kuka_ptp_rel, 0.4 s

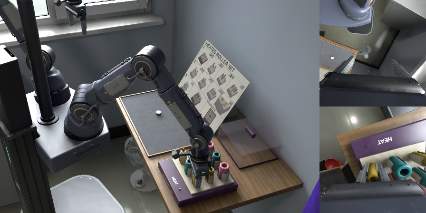R joints 44 32 -22 92 3 41 -35, 278 -598 69, -1 0 -100, 48 88 0, 31. L joints -32 -15 -16 111 -23 90 19, 282 257 370, 0 0 -100, 0 100 0, 110. Torso joints 531. Base. Camera -458 -1268 1161, 51 62 -60, 78 -62 2

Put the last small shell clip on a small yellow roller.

R: PTP_REL {A1 0.09, A2 -0.07, A3 0.09, A4 0.13, A5 0.08, A6 -0.18, A7 -0.13}
R: GRIP(46.0)
